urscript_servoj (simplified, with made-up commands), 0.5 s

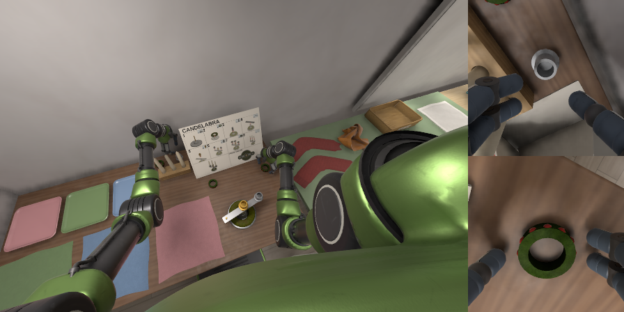R joints 26 -1 94 32 -73 121, 476 -356 22, -3 -2 -100, -87 -49 4, 69, tips 0 -44 145, 12 42 147, -12 43 147. L joints -6 33 63 25 -63 147, 710 103 122, -3 -7 -100, 81 -59 2, 39, tips 0 28 146, 12 -28 147, -12 -28 147. Torso joints 657. Base. Head -20 58. Camera 99 -25 889, 49 -18 -85, -34 -94 0
right: servoj([0.4538, -0.0116, 1.6478, 0.5585, -1.2695, 2.1077])
right: rq_move(115)
right: set_thumb([0.000, -0.044, 0.145])
right: set_index([0.012, 0.042, 0.147])
right: set_middle([-0.012, 0.043, 0.147])
left: servoj([-0.1051, 0.5735, 1.1061, 0.4346, -1.0945, 2.5616])
left: rq_move(176)
left: set_thumb([0.000, 0.028, 0.146])
left: set_index([0.012, -0.028, 0.147])
left: set_middle([-0.012, -0.028, 0.147])
set_torso([0.657])
set_base([0.000, 0.000, 0.0000])
set_head([-0.3503, 1.0130])

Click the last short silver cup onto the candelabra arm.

right: servoj([0.4539, -0.0124, 1.6363, 0.5602, -1.2578, 2.1020])
right: set_thumb([0.000, -0.043, 0.146])
right: set_middle([-0.012, 0.042, 0.147])
left: servoj([-0.1141, 0.5858, 0.9360, 0.4723, -0.9440, 2.4891])
left: rq_move(175)
left: set_thumb([0.000, 0.029, 0.146])
set_base([0.000, 0.000, 0.0001])
set_head([-0.3523, 1.0135])
